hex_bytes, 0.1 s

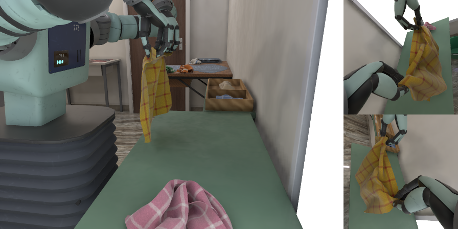R -48 38 622, -14 99 -7, 86 15 48, 0, tips 14 35 104, 18 46 105, 3 45 104. L -17 38 811, -10 99 11, -67 -15 73, 0, tips 13 -35 103, 18 -47 104, 4 -47 104. Base. Camera 297, 0 29 96, 100 1 0

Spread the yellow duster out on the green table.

7F481383F8218027FFFFF8008008008008008008008008007FE7E085B7EF7FE7A6FFF800800800800800800800800800800800800
